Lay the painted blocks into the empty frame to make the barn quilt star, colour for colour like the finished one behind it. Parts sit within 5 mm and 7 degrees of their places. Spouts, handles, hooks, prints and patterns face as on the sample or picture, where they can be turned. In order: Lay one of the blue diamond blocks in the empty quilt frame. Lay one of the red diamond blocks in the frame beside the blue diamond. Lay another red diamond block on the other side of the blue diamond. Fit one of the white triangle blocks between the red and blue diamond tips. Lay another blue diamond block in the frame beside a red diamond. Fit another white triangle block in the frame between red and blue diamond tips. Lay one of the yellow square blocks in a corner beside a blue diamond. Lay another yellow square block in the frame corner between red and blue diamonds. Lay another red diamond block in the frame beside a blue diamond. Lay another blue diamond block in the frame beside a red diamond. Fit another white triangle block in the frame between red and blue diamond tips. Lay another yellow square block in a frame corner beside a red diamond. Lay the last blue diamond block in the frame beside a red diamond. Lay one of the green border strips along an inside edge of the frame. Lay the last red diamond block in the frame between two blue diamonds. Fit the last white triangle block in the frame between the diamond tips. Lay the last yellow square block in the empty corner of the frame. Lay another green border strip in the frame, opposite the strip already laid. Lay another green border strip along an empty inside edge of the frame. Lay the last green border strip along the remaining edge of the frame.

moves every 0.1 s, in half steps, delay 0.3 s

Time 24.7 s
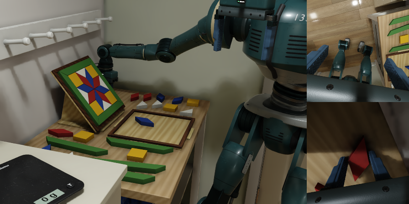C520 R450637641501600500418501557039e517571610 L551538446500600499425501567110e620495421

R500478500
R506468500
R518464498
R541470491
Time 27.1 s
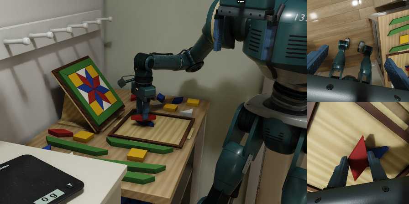C520 R493628561501600501451499587037e545582617 L551538446500600499425501567110e620494421

hold
hold
R500504500
R499506502
R499512502
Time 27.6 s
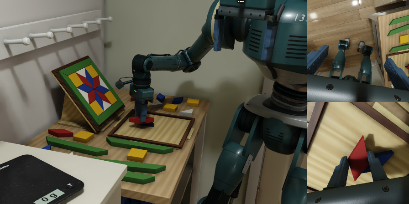C520 R492629560500600500453500588037e541582616 L551538446500600499425501567110e620495421

R501518503
R502522501
R502522501
R500516500
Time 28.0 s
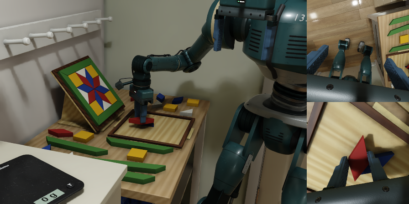C520 R492630560500600500453500588037e541582616 L551538446500600499425501567110e620495421

R499510502
hold
hold
hold
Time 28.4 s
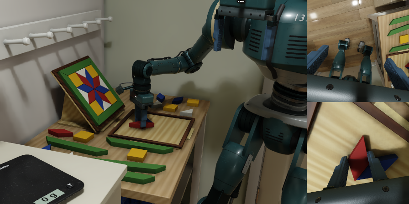C520 R492634560500600500453500588037e543583616 L551538446500600499425501567110e620495421

R500500500500500500515
hold
hold
hold
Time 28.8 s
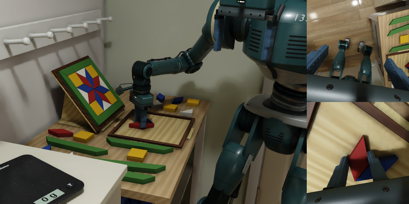C520 R492635560500600500453500588039e543583616 L551538446500600499425501567110e620495421

R500496500
R500492500
R500472500
R499444502
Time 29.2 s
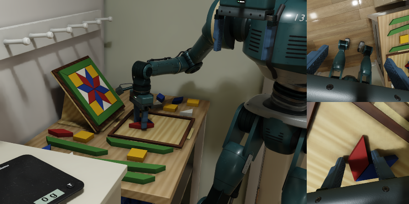C520 R492635560500600500453500588052e543583616 L551538446500600499425501567110e620495421

R499430502e473466518
R499434502e466454525
R499454502e473462516
R500478500e487482506
